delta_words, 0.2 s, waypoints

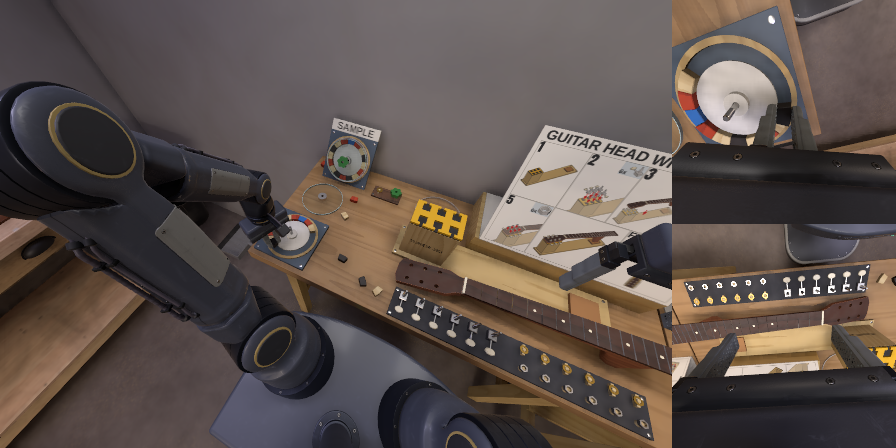R 382 325 104, 0 100 0, -90 0 44, 110. L -179 595 357, 1 100 0, -75 0 -66, 17. Base. Camera 649, 0 82 57, 100 0 0

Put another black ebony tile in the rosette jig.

R right 0 L left 2 down 4 away 2 tipaway 0 close 16 B500500500
